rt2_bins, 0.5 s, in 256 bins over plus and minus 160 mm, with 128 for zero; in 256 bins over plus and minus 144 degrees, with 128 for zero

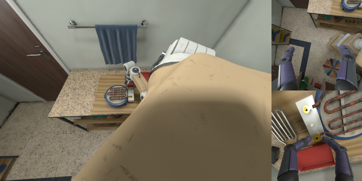R 322 -481 131, 0 0 -100, 99 14 0, 29, tips 0 -23 145, 0 23 146. L 300 275 593, 38 -20 -90, -71 -69 -15, 126, tips 0 75 146, 0 -74 147. Base. Head -63 55. Camera 70 -64 787, 25 -51 -82, -89 -46 2

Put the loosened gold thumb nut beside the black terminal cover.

0 128 128 129 128 128 74 197 128 128 128 128 128 128 128 128 128 128 128 128 0 128 128 128 128 128 128 128 128 128 128 128
